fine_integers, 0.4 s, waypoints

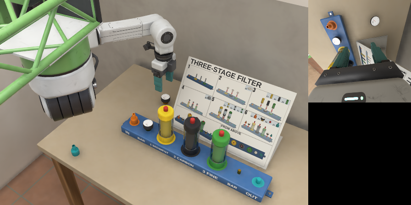R 820 -3 191, -1 0 -100, 99 -13 -1, 66. Base. Camera -73 -448 1002, 65 36 -68, 46 -89 -3
82037,-302,19096,-23582,-20722,79,6574,0,0,0

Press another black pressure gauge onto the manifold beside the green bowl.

90137,3062,11190,-23578,-20735,-15,6574,-9,-17,2
